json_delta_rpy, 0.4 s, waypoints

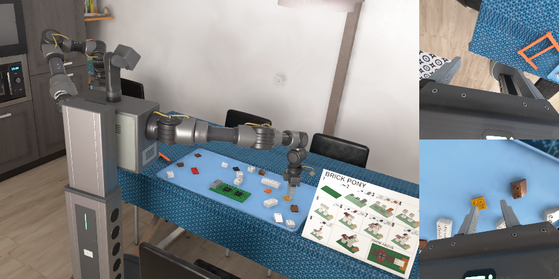R 397 -748 52, 0 0 -100, -93 -36 0, 46. L 457 373 311, 0 0 -100, -3 -100 0, 110. Base. Camera -1237 -934 1025, 85 32 -41, 38 -92 7

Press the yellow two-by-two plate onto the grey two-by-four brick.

{"right": {"position": {"x": 32.9, "y": 18.0, "z": 0.6}, "rotation": {"roll": 0.0, "pitch": 0.1, "yaw": 2.5}}, "left": {"position": {"x": -7.5, "y": 9.5, "z": 0.5}, "rotation": {"roll": 0.0, "pitch": 0.0, "yaw": 1.2}}, "base": {"forward": 0.0, "left": 0.0, "turn_left": -1.4}}
